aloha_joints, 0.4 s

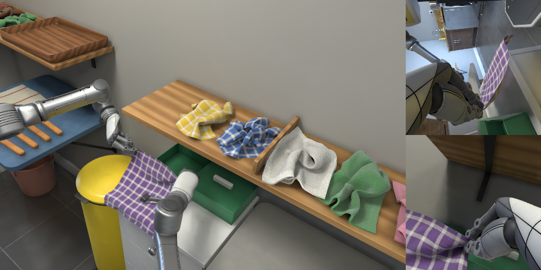R joints 35 34 -59 87 -33 -26 105, 723 -44 855, 49 45 -74, 80 11 59, 0, tips 18 45 135, 28 53 136, 8 50 135, -11 47 60. L joints 45 37 -23 62 112 -91 -152, 702 200 862, 44 -73 -53, 85 52 -1, 0, tips 18 -45 135, 26 -56 136, 7 -51 135, -11 -46 60. Torso joints 725. Base. Camera 162 -571 1637, 62 51 -60, 67 -74 7
[0.785, 0.644, -0.404, 1.079, 1.963, -1.586, -2.660, 0.00, 0.018, -0.045, 0.135, 0.026, -0.056, 0.136, 0.007, -0.051, 0.135, -0.011, -0.046, 0.060, 0.613, 0.599, -1.029, 1.523, -0.574, -0.456, 1.841, 0.00, 0.018, 0.045, 0.135, 0.028, 0.053, 0.136, 0.008, 0.050, 0.135, -0.011, 0.047, 0.060, 0.725, 0.000, 0.000, 0.000]

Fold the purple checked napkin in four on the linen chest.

[0.838, 0.622, -0.403, 0.986, 1.949, -1.613, -2.690, 0.00, 0.021, -0.069, 0.125, 0.022, -0.044, 0.131, 0.005, -0.041, 0.130, -0.011, -0.046, 0.060, 0.619, 0.568, -0.992, 1.470, -0.600, -0.422, 1.844, 0.00, 0.021, 0.068, 0.125, 0.022, 0.042, 0.130, 0.005, 0.040, 0.130, -0.011, 0.047, 0.060, 0.725, 0.000, 0.000, 0.000]
